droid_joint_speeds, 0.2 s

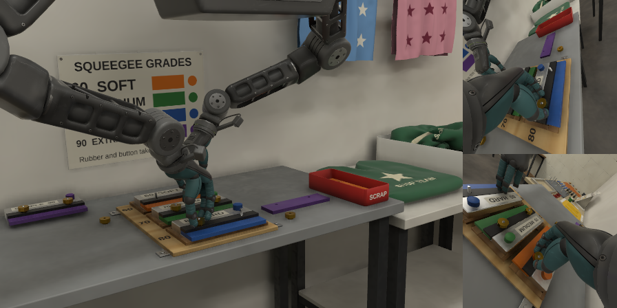R joints 37 41 -90 105 67 -39 -43, 280 -35 900, 0 0 -100, -18 98 0, 16, tips 14 31 124, 24 61 125, 6 63 125, -10 43 55. L joints -26 54 -66 127 -24 -35 31, 60 84 901, -1 0 -100, -51 86 1, 30, tips 16 -24 125, 24 -69 126, 7 -69 125, -10 -40 65. Torso joints 576. Base. Camera -773 578 1236, 80 -56 -21, -58 -82 -3

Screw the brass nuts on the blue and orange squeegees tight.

[-0.95, 0.13, 0.74, 0.38, -1.98, 0.01, 2.30, 1.00, 0.002, 0.006, -0.003, 0.000, 0.000, 0.000, 0.002, -0.006, -0.004, 0.000, 0.000, 0.000, -1.04, -0.65, 0.70, -0.13, -1.44, -0.41, 1.49, 0.68, 0.000, 0.000, 0.000, 0.000, 0.000, 0.000, 0.000, 0.000, 0.000, 0.000, 0.000, 0.000, -0.003, 0.000, 0.000, 0.00]
